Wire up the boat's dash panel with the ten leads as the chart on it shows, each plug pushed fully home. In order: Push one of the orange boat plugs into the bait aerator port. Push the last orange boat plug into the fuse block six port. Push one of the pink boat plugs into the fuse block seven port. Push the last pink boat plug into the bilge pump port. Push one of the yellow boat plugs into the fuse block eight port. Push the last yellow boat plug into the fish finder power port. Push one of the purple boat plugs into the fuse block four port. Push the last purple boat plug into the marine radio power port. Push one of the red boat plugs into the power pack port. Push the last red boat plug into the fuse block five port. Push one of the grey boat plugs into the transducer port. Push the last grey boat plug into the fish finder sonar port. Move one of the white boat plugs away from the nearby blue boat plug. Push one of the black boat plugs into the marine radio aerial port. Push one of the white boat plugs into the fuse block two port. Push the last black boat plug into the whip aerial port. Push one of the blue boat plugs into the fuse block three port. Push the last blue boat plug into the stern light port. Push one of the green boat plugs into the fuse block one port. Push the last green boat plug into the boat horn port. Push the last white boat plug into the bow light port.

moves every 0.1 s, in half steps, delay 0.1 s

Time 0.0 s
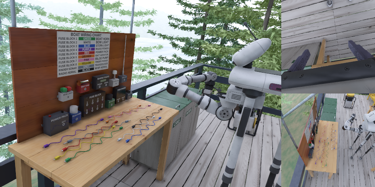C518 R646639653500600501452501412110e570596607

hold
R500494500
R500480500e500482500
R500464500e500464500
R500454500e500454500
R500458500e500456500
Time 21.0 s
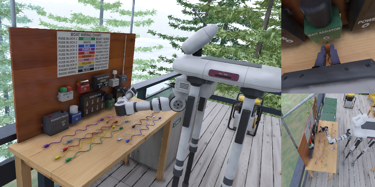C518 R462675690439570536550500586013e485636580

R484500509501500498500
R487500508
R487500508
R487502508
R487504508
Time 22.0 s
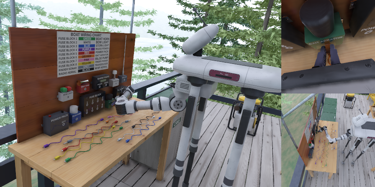C518 R457674693440572535550500586013e486634583

hold
R484506511
R489504507
R494504504
R499502502
R500502500
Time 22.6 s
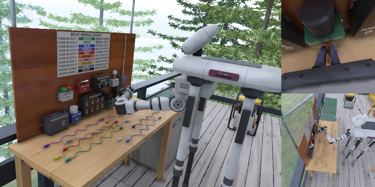C518 R457674693440572535550500586013e485635582

hold
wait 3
R502502501
R503502499
hold
hold
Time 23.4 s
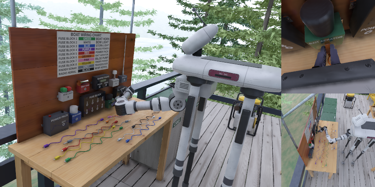C518 R457674693439570536550499586013e485635582

R503502499498500499513
hold
hold
hold
hold
hold
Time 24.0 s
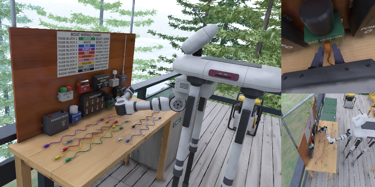C518 R458675692439571536550500586026e485635582

R505490497
R516472491
R522460484500494500500
R523456482500484500500
R522456478500472500500
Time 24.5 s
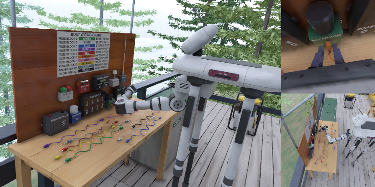C518 R461669690438571534548500588026e485633581

R520458473499466502500e499472529
R514464465499462502500e494454523
R503470454500460500500e491440514
R494484449498460499500e491434508
R484498448498460499500e493440502
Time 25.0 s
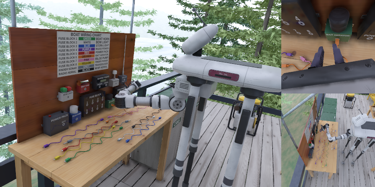C518 R464659681430570513518499598026e484624586

R477510448498460499500e497454503
R476518447500462500500e499464504
R479520449500462500500
R484520448500460500500e498466506
R490520448498460499500
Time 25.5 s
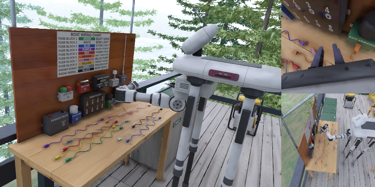C518 R459663668430571488483500599026e483614586

R493516447499462502500
R498520444500462500500
R498518442498462499500
R502516444498460499500
R506516445500460500500
